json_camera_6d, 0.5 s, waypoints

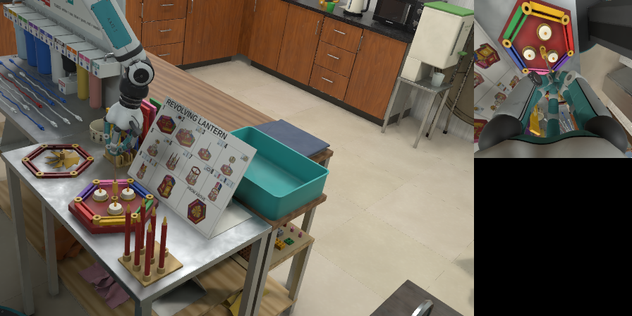R -345 -23 1341, -36 83 44, -84 -49 24, 0, tips 0 -7 146, 8 -3 147, 4 8 150, -4 7 147, -6 -1 145. Base. Camera 1715, 14 -85 -50
{"arm": {"position": [-0.345, -0.023, 1.341], "rotation": [-0.407, 0.282, -0.869, -0.842, -0.486, 0.237], "gripper": 0.000, "thumb": [0.000, -0.007, 0.146], "index": [0.008, -0.003, 0.147], "middle": [0.004, 0.008, 0.150], "ring": [-0.004, 0.007, 0.147], "little": [-0.006, -0.001, 0.145]}, "base": [0.000, 0.000, 0.000]}

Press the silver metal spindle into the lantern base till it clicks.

{"arm": {"position": [-0.349, -0.013, 1.343], "rotation": [-0.407, 0.282, -0.869, -0.842, -0.486, 0.237], "gripper": 0.019, "thumb": [0.000, 0.011, 0.134], "index": [-0.017, 0.006, 0.128], "middle": [-0.014, -0.019, 0.127], "ring": [0.010, -0.015, 0.127], "little": [0.016, 0.005, 0.128]}, "base": [0.000, 0.000, 0.000]}
